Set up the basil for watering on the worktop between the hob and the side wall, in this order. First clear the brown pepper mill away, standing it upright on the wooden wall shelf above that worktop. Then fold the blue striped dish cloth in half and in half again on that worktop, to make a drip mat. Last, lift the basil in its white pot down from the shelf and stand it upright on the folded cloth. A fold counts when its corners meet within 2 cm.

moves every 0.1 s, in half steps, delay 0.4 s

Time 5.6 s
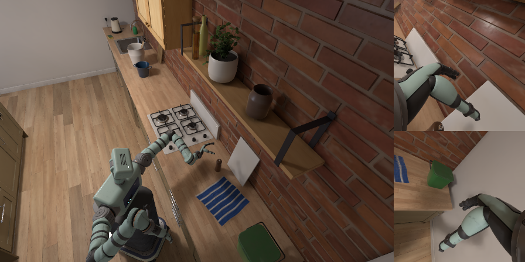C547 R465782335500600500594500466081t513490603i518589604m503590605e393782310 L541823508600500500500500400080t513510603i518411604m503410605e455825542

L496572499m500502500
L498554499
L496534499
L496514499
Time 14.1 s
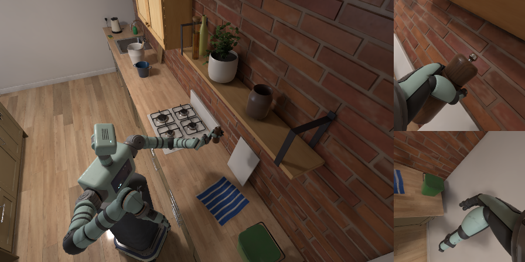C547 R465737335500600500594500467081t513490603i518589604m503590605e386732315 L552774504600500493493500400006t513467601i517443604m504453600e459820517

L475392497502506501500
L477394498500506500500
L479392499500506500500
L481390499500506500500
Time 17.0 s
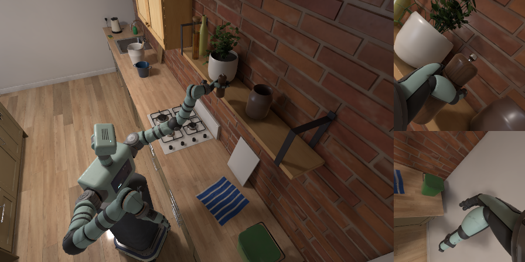C547 R465736335500600500594500467081t513490603i518589604m503590605e386732315 L551677508597500476476500403006t514467601i517443604m504453600e472745496

L524508515
L520508514
L519506513
L514506509
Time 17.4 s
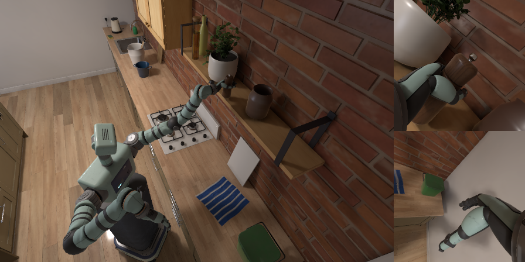C547 R465736335500600500594500467081t513490603i518589604m503590605e386732315 L561681513597501476476500403006t514467601i517443604m504453600e470742494

L504504501
Lt501488495m500502498
Le494492498
hold
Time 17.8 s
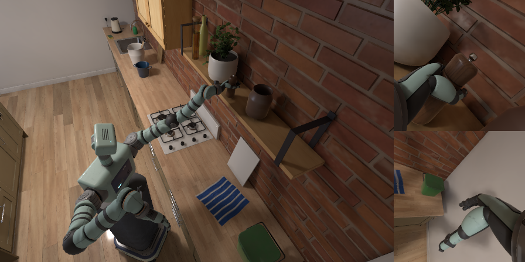C547 R465736335500600500594500467081t513490603i518589604m503590605e386732314 L568683517597500476476500403006t514467601i517443604m504453600e465733493

L494498500
hold
hold
hold
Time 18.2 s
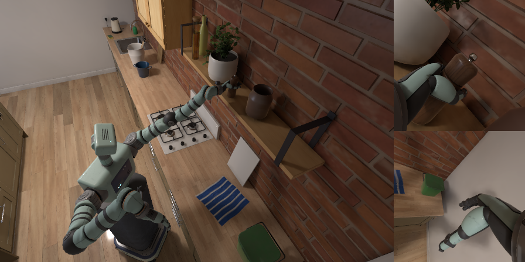C547 R465736335500600500594500467081t513490603i518589604m503590605e386732315 L569684517597500477477500403005t513467601i517444604m504454599e464732493

hold
L494498500
L494502500
L494506500
L496508499
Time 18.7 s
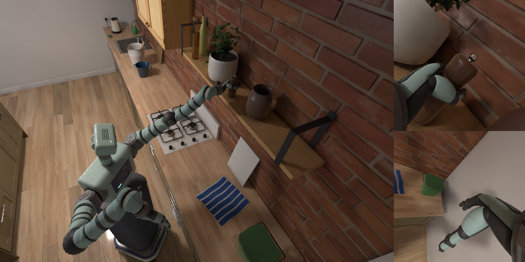C547 R465736335500600500594500467081t513490603i518589604m503590605e386732315 L569684517597500477477500403005t513467601i517444604m504454598e464731493

L496508499
L496496499
hold
L498496499
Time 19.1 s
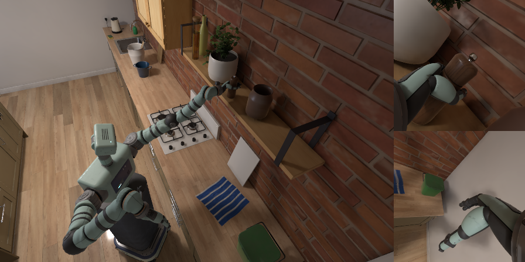C547 R465736335500600500594500467081t513490603i518589604m503590605e386732315 L568685517597500477477500403005t514467601i517444604m504454598e467736494

hold
Lm500500501
hold
Lt500492498i500504500
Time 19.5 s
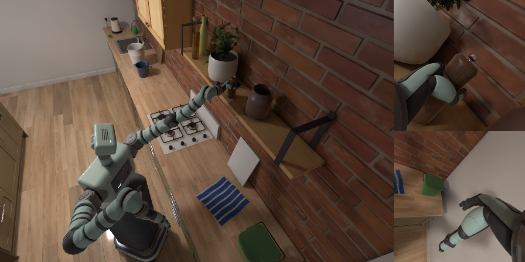C547 R465737335500600500594500467081t513490603i518589604m503590605e386732315 L568685517597501477477500403005t514467601i517444604m504454598e467736493

Lt500498500i500501500m500501499
Lt500501500i500499500m500500499
Lt500500499m500499499
L496498499t500500499i500498500m500498500
Lt500500499i500498500m500497500
Lt500510502i500492501m500490503
Lt500521503i500484501m500484505
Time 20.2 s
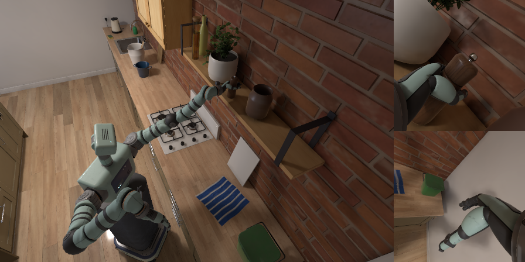C547 R465736335500600500594500467081t513490603i518589604m503590605e386732315 L568685517597501477477500403009t513469602i517442604m503454599e467735493

Lt500530502i500476500m500478505
Lt500525501i500478499m500481504
Lt500514500i500489499m500483502
Li501500500
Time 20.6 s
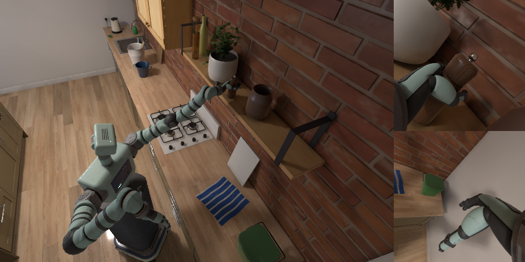C547 R465736335500600500594500467081t513490603i518589604m503590605e386732315 L568685517597501477477500403015t513472601i517439604m503450599e467735493

Li500506501m500494500
hold
hold
hold
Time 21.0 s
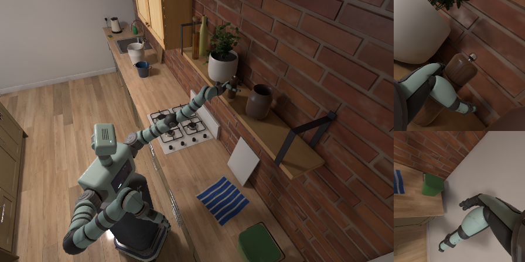C547 R465736335500600500594500467081t513490603i518589604m503590605e386732315 L569685517597501477477500403067t513500604i517414605m503427605e467735493

hold
hold
hold
hold
hold
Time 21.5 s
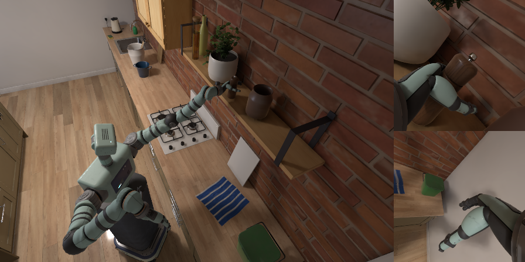C547 R465736335500600500594500467081t513490603i518589604m503590605e386732315 L569685517597501477477500403068t513501604i517420606m503421605e467735493

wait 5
L494498500
L492498499
hold
L496498500
hold
Lm500499500
